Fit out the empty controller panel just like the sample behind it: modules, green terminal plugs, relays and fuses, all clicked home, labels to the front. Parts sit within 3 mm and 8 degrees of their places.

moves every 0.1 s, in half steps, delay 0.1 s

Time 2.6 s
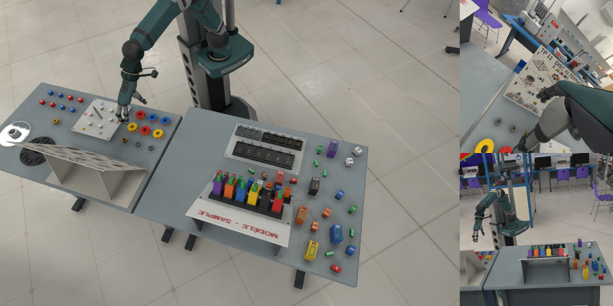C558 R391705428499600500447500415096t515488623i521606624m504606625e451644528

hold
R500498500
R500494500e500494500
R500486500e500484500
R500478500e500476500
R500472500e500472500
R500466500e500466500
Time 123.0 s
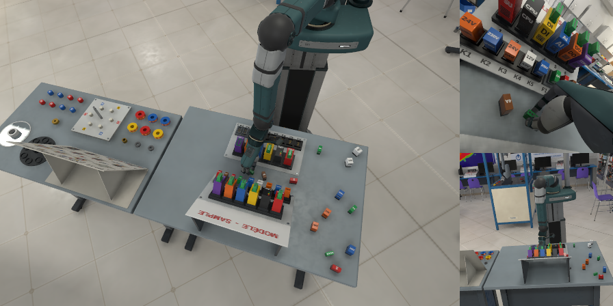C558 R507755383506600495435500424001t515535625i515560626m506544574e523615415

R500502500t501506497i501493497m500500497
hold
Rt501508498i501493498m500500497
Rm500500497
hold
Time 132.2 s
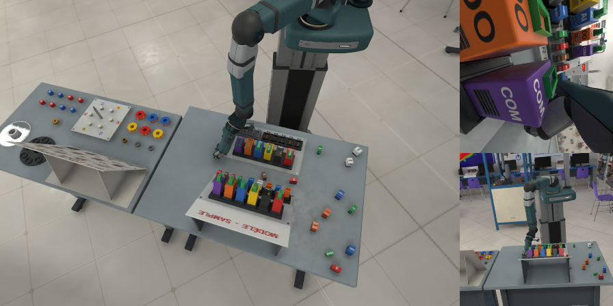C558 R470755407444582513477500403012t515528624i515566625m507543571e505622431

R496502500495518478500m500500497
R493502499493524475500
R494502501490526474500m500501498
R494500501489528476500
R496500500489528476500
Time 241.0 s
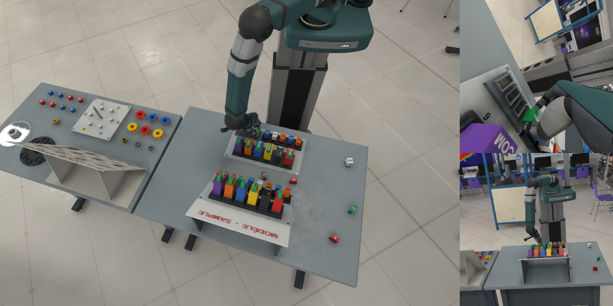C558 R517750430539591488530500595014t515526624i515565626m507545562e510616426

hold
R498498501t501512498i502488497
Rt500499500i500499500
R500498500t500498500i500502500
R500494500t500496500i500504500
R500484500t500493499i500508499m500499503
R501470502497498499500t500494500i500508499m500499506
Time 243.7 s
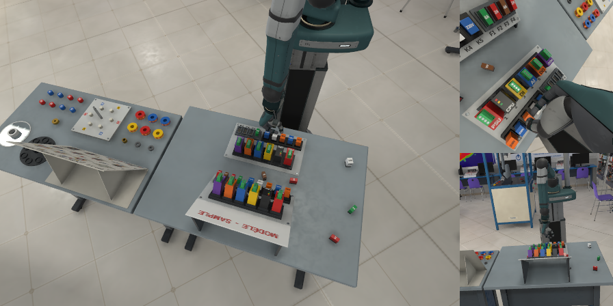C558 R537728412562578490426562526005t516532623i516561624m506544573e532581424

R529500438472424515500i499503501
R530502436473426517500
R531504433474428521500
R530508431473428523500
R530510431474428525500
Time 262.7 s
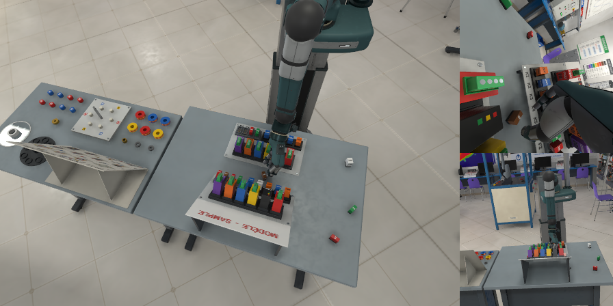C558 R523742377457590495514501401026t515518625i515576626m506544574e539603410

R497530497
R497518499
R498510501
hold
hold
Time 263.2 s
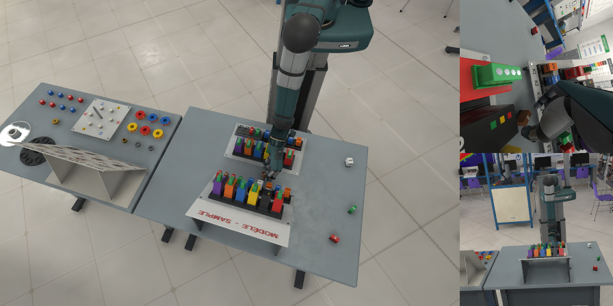C558 R522749377456590495513500401026t515518625i515576626m506544574e538611408

R500500500
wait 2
R496508502499502498500t500505500i500494500
R494514501
R494518501500502500500t500505500i500494500
R496516500t500505500i500493500
R497510499t500505500i500494500
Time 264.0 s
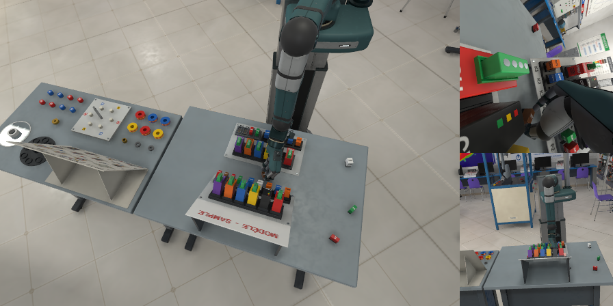C558 R521752377457590495512500401018t515523625i515569626m506544574e537614408

R500506500t500505500i500493500
Rt500503499i500495499
R500504500t501505499i501493498m500500497
R500506500
R501506502i501495498m500500497
R502506504499492507500m500500497
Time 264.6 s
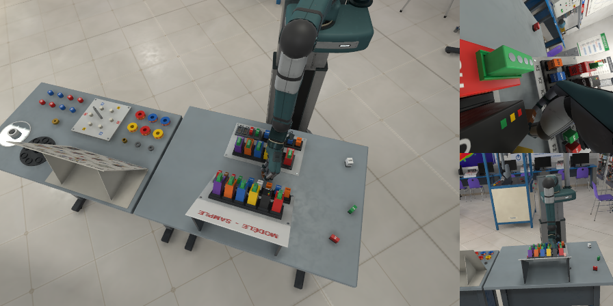C558 R521753376457590495512500401015t515525625i515565626m507544572e537615408

R503506503497484517500
R503506503497480521500t501506499m500500497
R503506503497482521500
R503506503497486517500
R503506503497490512500
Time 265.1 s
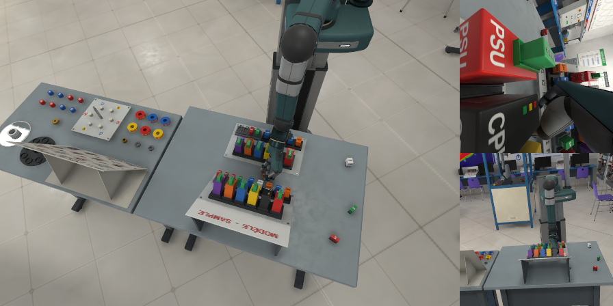C558 R521753377446583487524500403015t515525625i515566625m507544568e538619407

R501506502499494507500
hold
R500502500
hold
R500500500t502508498i501493499m500500499
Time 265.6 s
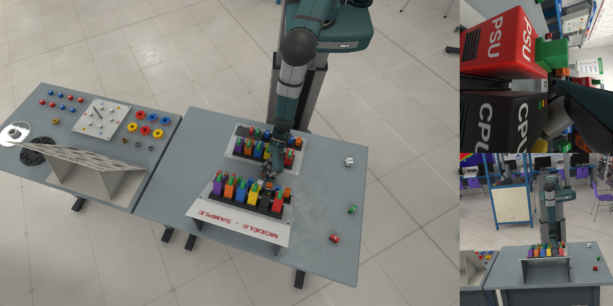C558 R521753377442580483528500404015t515525625i515566625m507544568e538621407

R503486501t502515496i502486496
R505470502t503522493i503479493m500501498
R508448503500502496500i503478492m500501498
R510432507501506488500t502522493i504478492m500500497
R506426513507522473500m500500498
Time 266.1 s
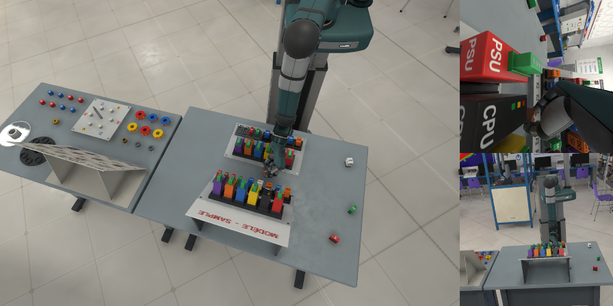C558 R523745377444581484527500404013t516527624i515566625m507545565e539615407

R499430518511540457500
R491442524513552450500
R486454528514558448500
R484466532515562451500
R480474533516566453500
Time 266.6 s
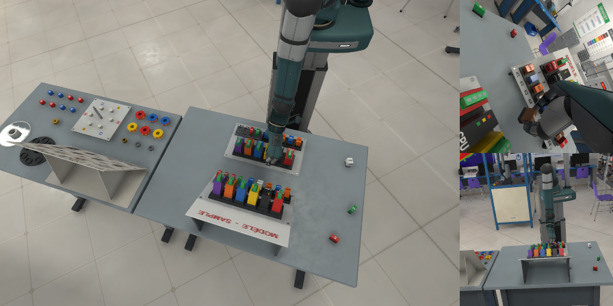C558 R523731384478597509488506401013t516527624i516566625m507545564e538591415

R477480537516568458500
R476484539517568459500
R475488542517568464500
R473490543517570466500
R474494545517572470500
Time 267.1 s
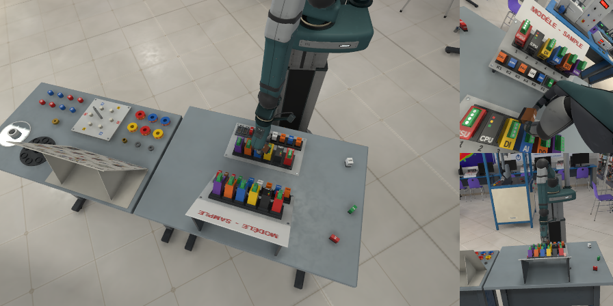C558 R520726395525594522439533428013t516527624i516566625m507545564e533582423

R474496545518572472500
R475498546521572473500
R475498546522572475500
R476500548523572478500
R478502547524572480500
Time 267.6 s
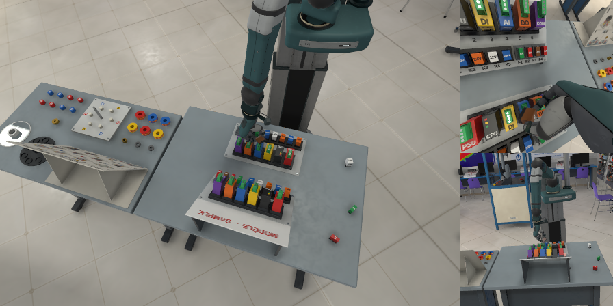C558 R515725406558581509420559486013t516527624i516566625m507545564e525581429

R482504548527572481500
R483504545527572483500
R485504544531572486500
R484506542534572487500
R486508542536570488500
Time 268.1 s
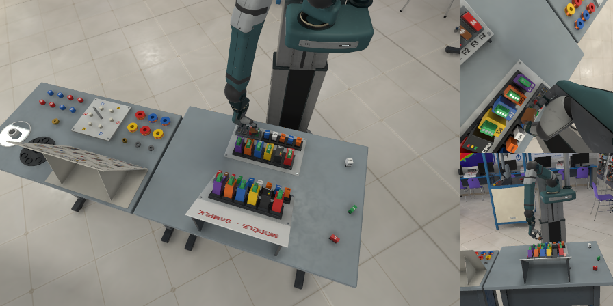C558 R509726419567572482447564556013t516527624i516566625m507545564e514586436

R487510539537568490500
R489512538542566490500
R488516536544564491500
R489520534548562494500
R490526531550560495500
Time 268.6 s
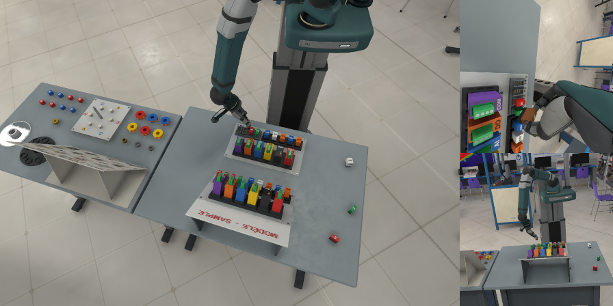C558 R505729429560575471493540591013t516527624i516566625m507545564e507593438

R492532526550552495500
R493540519547542496500
R495546513534530498500
R497550508522518499500
R500542504511508500500
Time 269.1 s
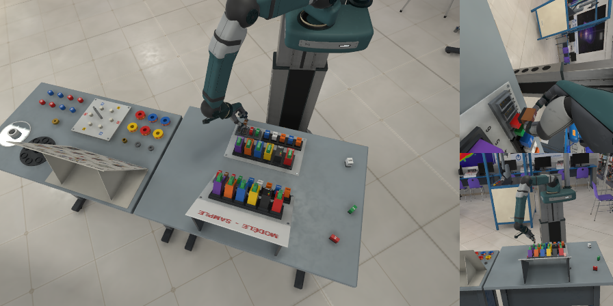C558 R503739435552583480532503595013t516527624i516566625m507545564e501611438

R501532502
R500520500
R500510500
hold
R500502500
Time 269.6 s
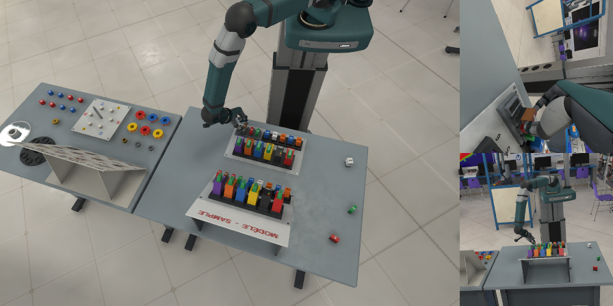C558 R503745435552583482534500594013t516527624i516566625m507545564e500619438

hold
R500500500
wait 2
R500502500499498498500
R499504498499496494500
R499506498
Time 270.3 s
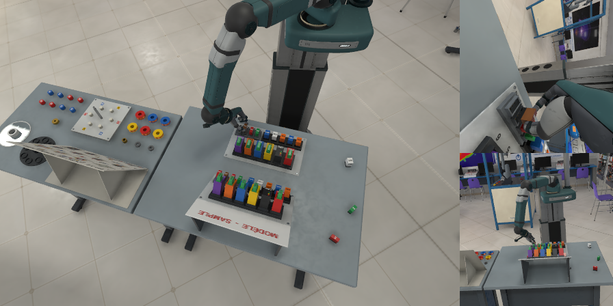C558 R503746435552583481533500594013t516527624i516566625m507545564e500620438

R500506500
R500506500
R500508500
R500512500
R500516500
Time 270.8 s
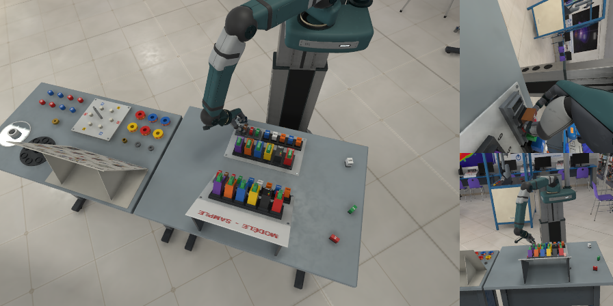C558 R503747435555582482532499595013t515527624i515566625m507545564e500622438

R502520499
R501520497t505520494m500500499
hold
Rt505519494i504476492
R499508498
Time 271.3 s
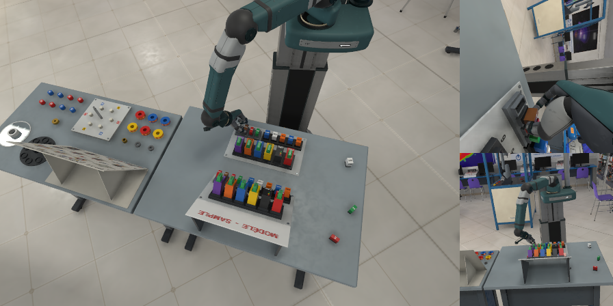C558 R503749435555582482532499595012t512529623i515567625m507545563e500625438

R497502499
hold
hold
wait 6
R499508498t505524492i505471490
R502514499t505525492i505470489
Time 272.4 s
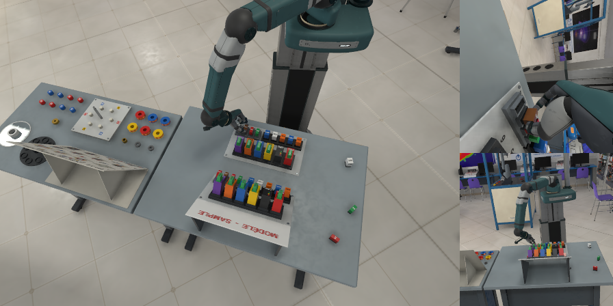C558 R503749435555582482532499595012t512529623i515567625m507545563e500624438

R502520499t505525491
R504526498
R505526498i500471488
R505520498
R505510498
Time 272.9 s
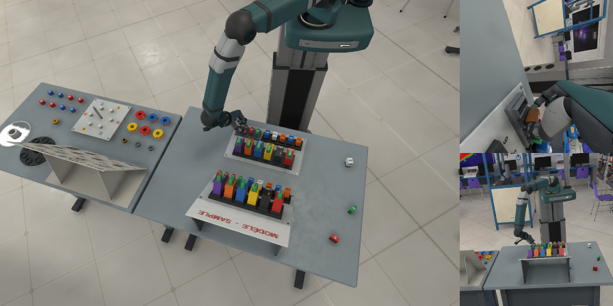C558 R502750435555582482533499594011t508529622i519566626m507545563e500626438

R504500498
R504500498
hold
hold
hold
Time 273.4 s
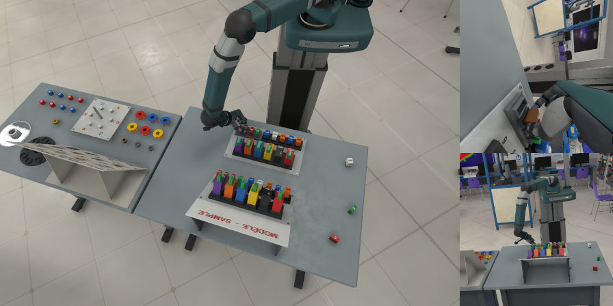C558 R502750435555582482533499595012t509528623i518566626m507545563e500625438

Rt507523493i501474490
hold
Rt507522494i503475491
Rt507522494i504476491
hold
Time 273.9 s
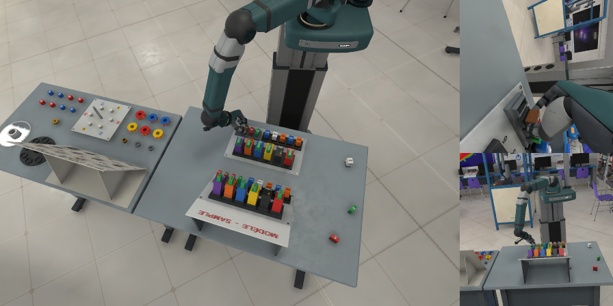C558 R503750435555582482532500595013t509527623i516566625m507545563e500625438

hold
R500500500500500500500t503511498i502488497
R500498500t501500500i501500500
R500496500t500498500i501502500
R500494500t500496500i501504500
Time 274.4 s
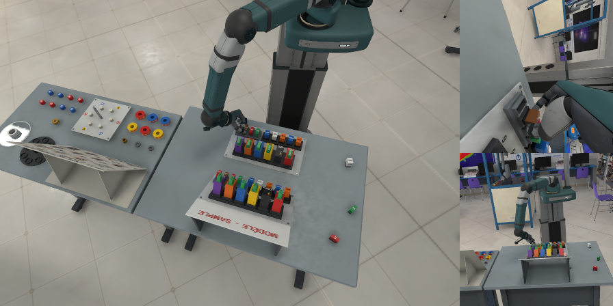C558 R503749435554582482532500595015t509526624i516567626m507545563e500625438

R500484500t501493500i500506500m500499503
R500474500t504494501i500506500m500499506
R500470500t504497501i499503500m500500506
R500474500t504499501m500500506
R498482501m499500506
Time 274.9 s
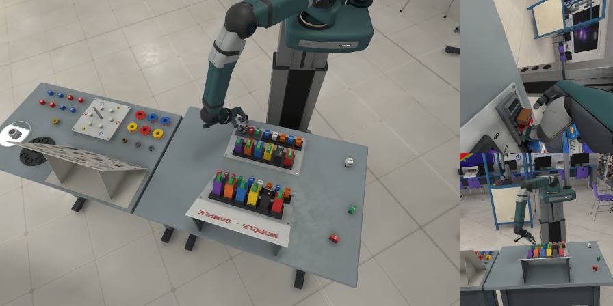C558 R503744435554582482532500595025t513519624i515574626m507544569e500620438

R498490501
R500496500
Rm500500501
hold
R500500500
Rt501507500i500494500
hold
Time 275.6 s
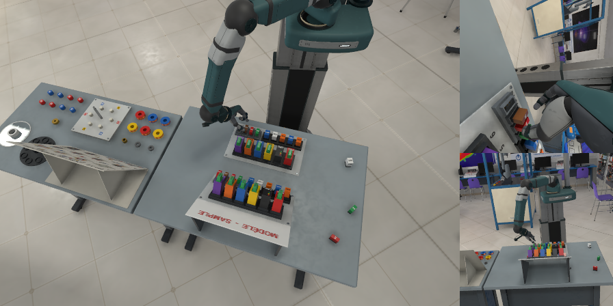C558 R502742435554582482532500595024t514519625i515574626m506543574e500617438

Rt500506500i500494500
Rt500506500i500494500
Rt500505500i500494500
Rt500505500i500494500
Rt500506500i501493500
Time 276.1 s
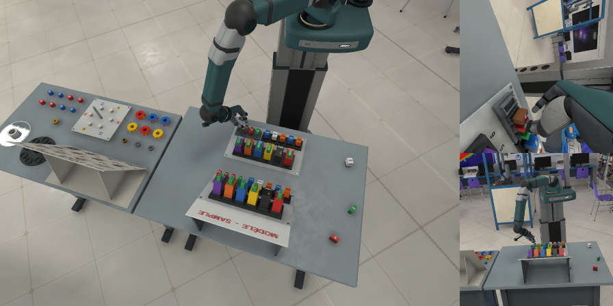C558 R502742435554582482532500595009t515529625i515564626m506543574e500617438

Rt500506500i501493500
Rt500506500i501493500
Rt500506500i501493500
Rt500506499i501494499
Rt500506499i500495499
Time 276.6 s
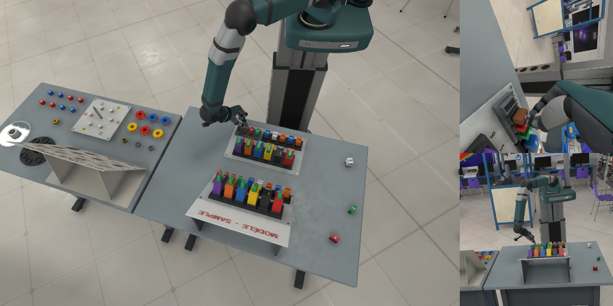C558 R502742435554582482532500595000t515539625i517553626m506543574e500617438

Rt500505498i500494498
Rm500500497
R500508500
R500516500m500500497
R500520500m500500497
R500520500
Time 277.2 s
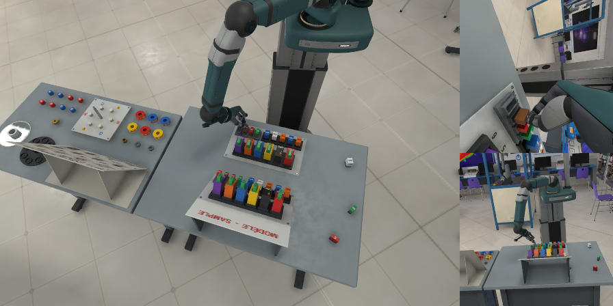C558 R503744435555582482532499595000t515540624i517551625m506543571e500619438

R500524500t501506499i501493498
R498528501t502510497i502488496m500500498
R499528498t503513496i503486495m500500497
hold
R501512497m500500497
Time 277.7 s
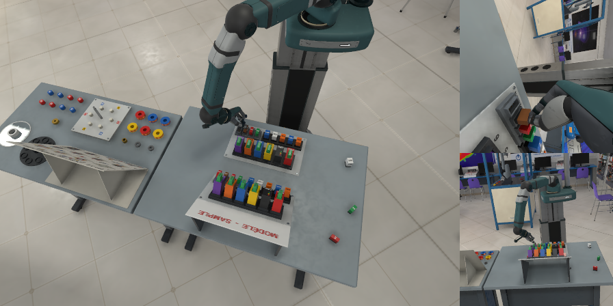C558 R502745435555581482533499595000t512542624i517551626m506544567e500621438

R500496500t502504500i499500500m500501500
R500490500i498500500m500500503
R500488500t501505499i498498499m500500506
R500490500t502513496i501489496m500500503
Rm500500499
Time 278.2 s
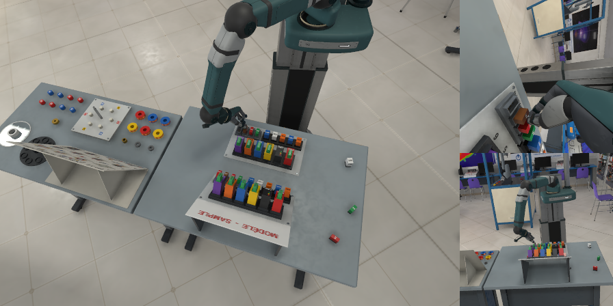C558 R502744435555582482532499595000t514541625i517552626m506544569e500619438

Rt503512496i502488496m500500497
Rt503505498i501495498m500500497
Rt502502499i500498500m500500499
Rt502500499i500501500m500500502
Rt502504499i501499500m500500505
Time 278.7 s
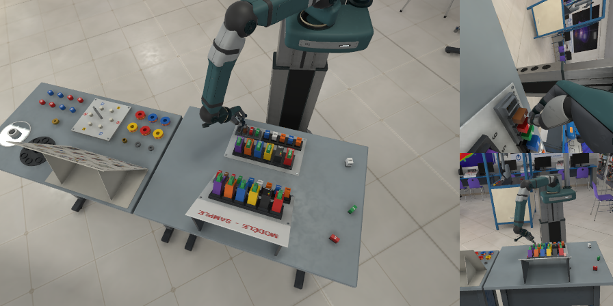C558 R502743435554582482532500595000t513540625i517550625m506544567e500619438

R500498500t502505498i501496499m500500503
R502488499t501498499i500502500m500500502
R501474497498498501500t501485500i499515501m500500503
R507458490492492501500t501477500i498524500
R512448483483482501500i498524500m500500503
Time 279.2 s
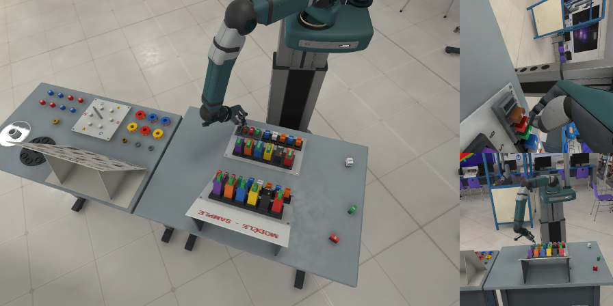C558 R503741435554582482532500595000t514537624i517555627m506544572e500616438

R521450473470466501500i499512499
R527458463459454501500
R536466453454444501500
R539474445454436501500
R540482442456434500500
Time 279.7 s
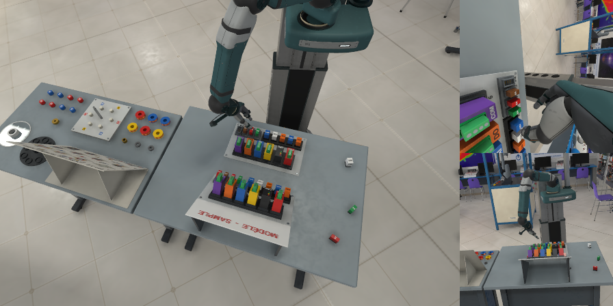C558 R509729426560576477500529596027t515518624i515576626m506544575e509597434

R541486440459432501500t500501500i499499499
R542488437461432502500
R543490434464432503500
R545492434464430503500
R546492433467428504500
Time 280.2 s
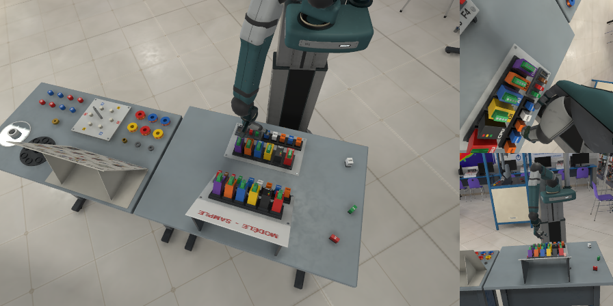C558 R521725410570571492448559561026t515518624i515575625m506544575e523588426

R546494433469428503500
R547496430469428505500
R547496428470428507500
R550496427472428506500
R553498428473428508500
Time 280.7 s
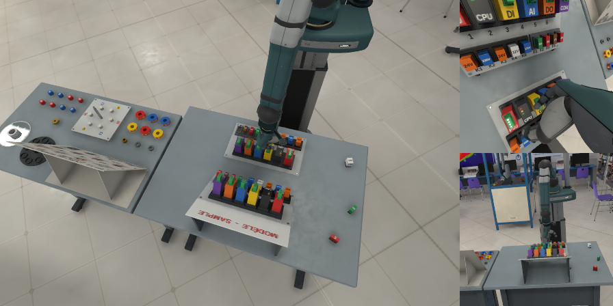C558 R535724392564575518425566497026t515518624i515575625m506544575e538584419

R555500427474428510500
R556500424472428511500
R557500423473428512500
R561502422474428514500
R564504423473428517500
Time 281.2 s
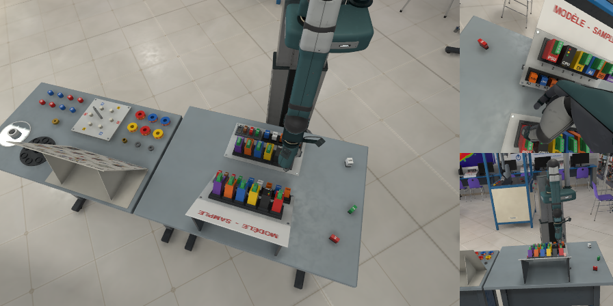C558 R549724373539586534443551436026t515518624i515575625m506544575e552584413

R564504423471428518500
R564504423470430520500
R563508425471432522500
R563510425470432525500
R561514426469434527500
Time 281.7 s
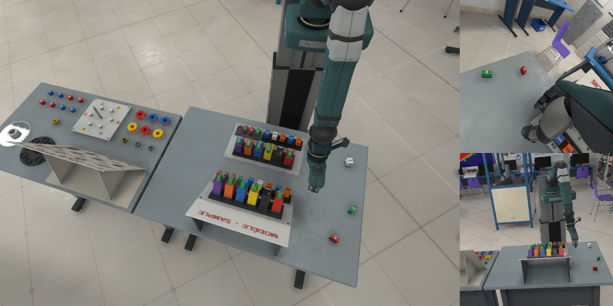C558 R563725353502597524492524403026t515518624i515575625m506544575e564589409

R560516429468436530500
R556520431467438533500
R554526430464440536500
R548534432461442540500
R541542435462446542500
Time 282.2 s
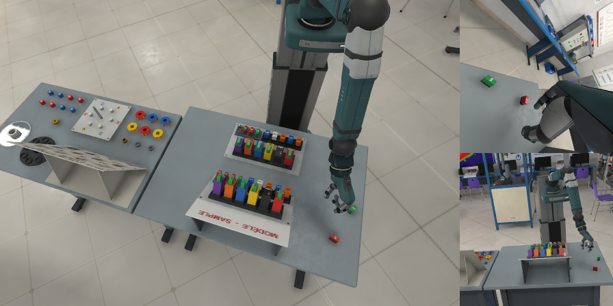C558 R579730330467593482550501414026t515518624i515575625m506544575e576603403

R531550442464454541500
R517558451466464537500
R507560462477478526500
R498558470486490513500
R494546481
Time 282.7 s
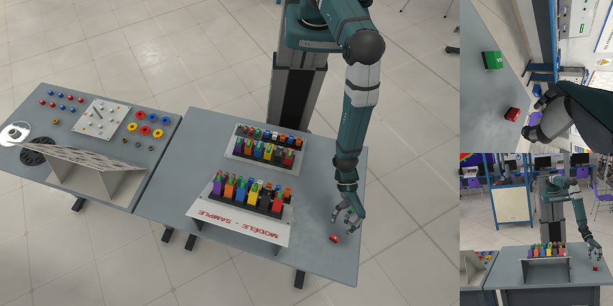C558 R584741316454571447576500435026t515518624i515575625m506544575e580622401

R492534488
R495520494
R497512497
R497504499500500500500
R498502501
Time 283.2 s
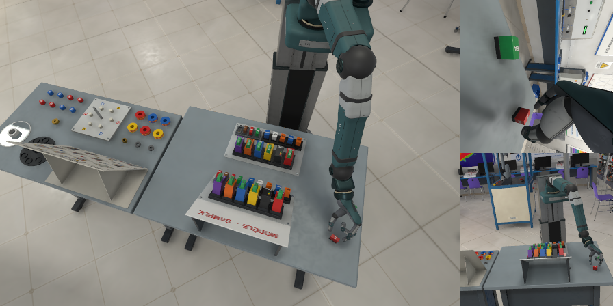C558 R582749313453569445576500435026t515518624i515575625m506544575e579633401

hold
hold
hold
R498506496498500501500t500504500i500496500
R499514492496498502500
R496518491t500504500i500496500
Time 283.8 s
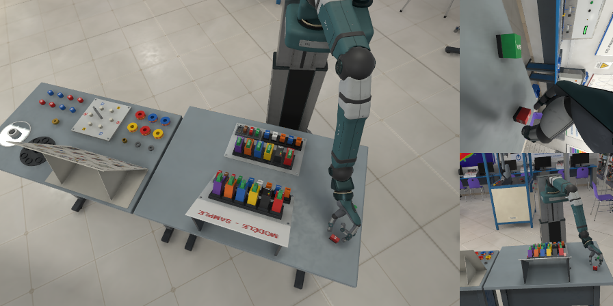C558 R582750312453568444576500435022t515521624i515573625m506543574e579635401

R495516494498500501500t500503500i500496500
R497512497t500503500i500496500
Rt500503500i500496500
R500502500t500503500i500496500
Rt500504500i500496500
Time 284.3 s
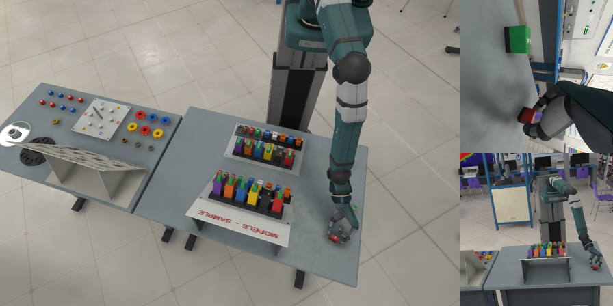C558 R581753311452567443576500435016t515525624i515568625m506543574e579638402

R500504500t500501500i500499500
R500504500502500499500t501504499i501495499m500500497
R499502498511506491500t501504499
R498498496519514483500t501505499i501494499m500500497
R498498495522520477500m500500497
R498498495522522477500m500500497
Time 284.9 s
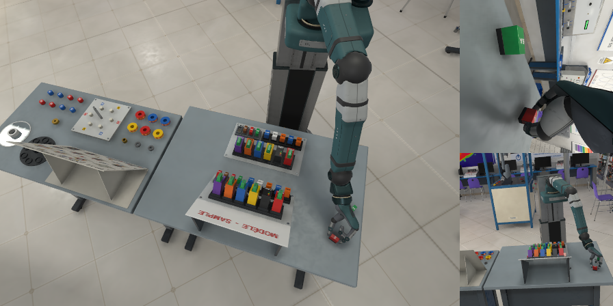C558 R581753311454574450573500432015t515525624i515567625m506544572e578638402

R498498495522522477500m500500497
R498498496519522478500
R498498496514520483500t501506499m500500498
R498500496509516487500
R499502498506508493500
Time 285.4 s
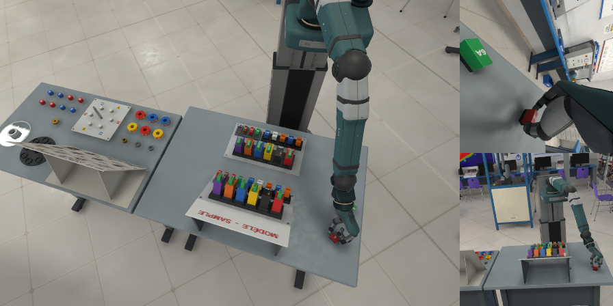C558 R581753311463589473558500419014t515525624i515566625m506544568e577636401

hold
hold
R502488505t502507499i501493499
R505472511t503514497i502486496
R509450520t503522494i503479493m500501499
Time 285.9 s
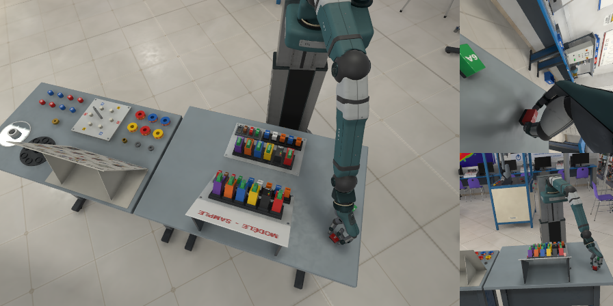C558 R581753311465591477555500417014t515526624i515567626m506544567e577635401

R509438533500498500500t502522493i503479492m500501498
R494428555t502523493i503478492m500500497
R476428577499502503500m500500497
R455438595499504503500
R441452606501508502500
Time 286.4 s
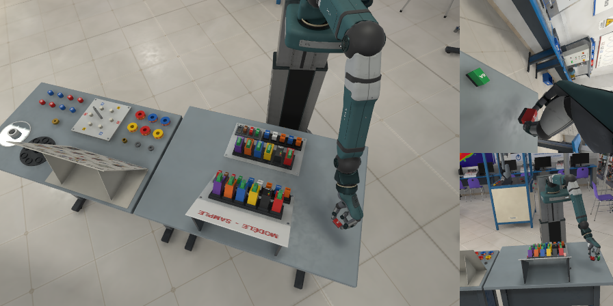C558 R581737323464590475556499417013t516527624i515565625m506544564e577611402

R430466611501510502500
R423476612501512502500
R419482612501514502500
R416486611499516503500
R415490609499518503500
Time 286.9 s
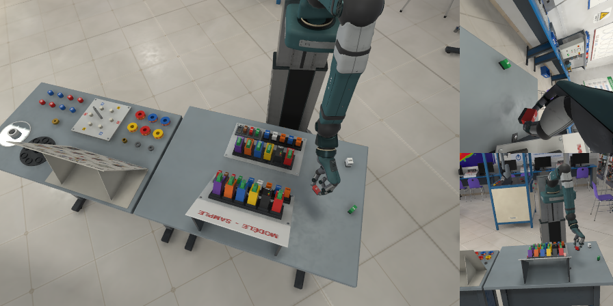C558 R564728351461590478548500412013t516527624i515565625m506544563e568593407

R414494610501520502500
R414496610501522502500
R411496609499524503500
R411498609499526503500
R411502609502530504500
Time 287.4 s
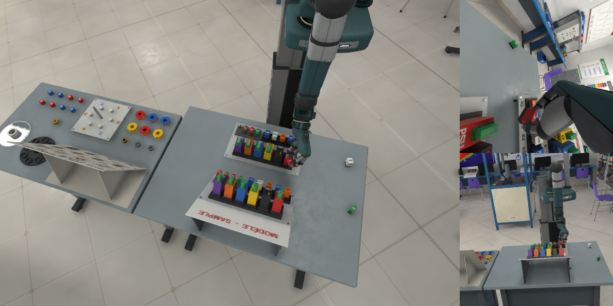C558 R542726380456589485530499405013t516527624i515565625m506544563e553589411

R413504608502532504500
R411504609502534504500
R411508609502536504500
R411512609502538504500
R413518608502540504500t501523493m500501500
